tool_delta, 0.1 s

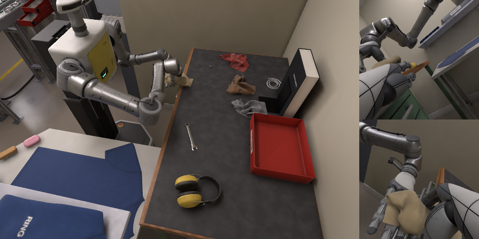R -41 905 1037, -1 100 -1, 21 1 98, 49, tips 14 21 134, 25 86 135, 7 88 135, -11 87 131. L -106 1000 1070, 2 77 -64, -2 64 77, 39, tips 31 -105 101, 29 -155 105, 5 -166 109, -19 -156 105. Base. Camera 1820, -1 78 62, 100 1 0

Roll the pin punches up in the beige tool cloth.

R500500504500500500481t500512498i499491499m500493499r500492500 L500500499500500500499t500501500i500499499m500500501r500499499 B500500500
